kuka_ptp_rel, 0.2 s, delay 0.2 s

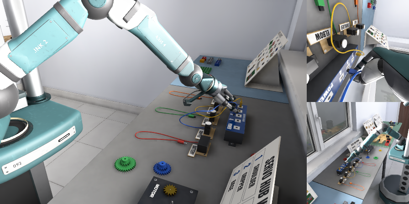R joints -52 45 90 -14 -64, 527 563 83, 77 11 -63, -14 99 0, 3, tips 15 34 125, 16 58 126, 7 45 63. Torso joints 491. Base. Camera 636 -205 452, -46 77 -44, 85 52 1

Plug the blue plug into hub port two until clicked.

PTP_REL {A1 -0.75, A2 3.11, A3 -6.43, A4 4.64, A5 1.50}
GRIP(0.0)
SET_thumb({thumb_x -0.2, thumb_y 2.4, thumb_z -1.2})
SET_index({index_x 0.0, index_y -2.0, index_z -1.0})
SET_middle({middle_x 0.0, middle_y 0.0, middle_z -1.2})
